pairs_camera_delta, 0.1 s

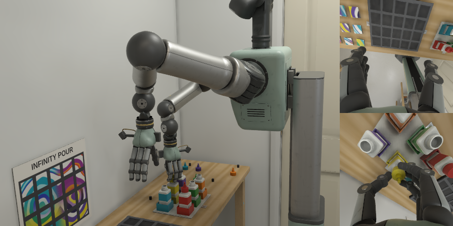R 9 289 1729, 5 98 20, 42 16 -89, 26, tips 0 -18 144, 23 12 144, 0 26 147, -23 12 144. L -77 191 1310, 4 98 20, 37 -20 91, 126, tips 0 76 145, 23 -74 147, 0 -74 147, -23 -74 147. Base. Camera 1575, -4 -98 -20

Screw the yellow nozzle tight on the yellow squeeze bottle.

R: position x=+2 y=+0 z=+0 rotation rx=+1.1 ry=+25.7 rz=+5.3 grip=-15 thumb thumb_x=+0 thumb_y=+10 thumb_z=-4 index index_x=+0 index_y=-1 index_z=+0 middle middle_x=+0 middle_y=-16 middle_z=-5 ring ring_x=+0 ring_y=+1 ring_z=+0 | L: position x=+0 y=+0 z=+0 | base forward=+0 left=+0 turn_left=+0.0
